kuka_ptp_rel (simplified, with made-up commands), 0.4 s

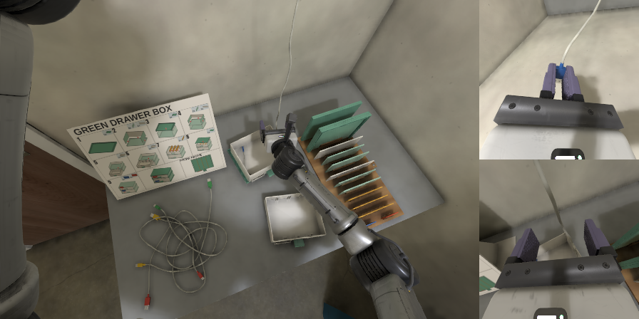R joints 40 13 -64 78 -19 -34 -115, 644 24 169, 87 38 -31, 40 -92 0, 79. L joints 125 5 -99 37 114 -85 -129, 680 47 738, 42 -25 -87, -20 91 -36, 14. Torso joints 577. Base. Head 17 66. Camera 217 18 803, 39 12 -91, 29 -96 0

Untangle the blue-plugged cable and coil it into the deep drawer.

R: PTP_REL {A1 6.44, A2 0.01, A3 -0.52, A4 3.18, A5 9.63, A6 -5.30, A7 -5.22}
R: GRIP(49.8)
L: PTP_REL {A1 0.02, A2 0.06, A3 -0.01, A4 0.11, A5 0.01, A6 -0.02, A7 0.05}
L: GRIP(0.0)
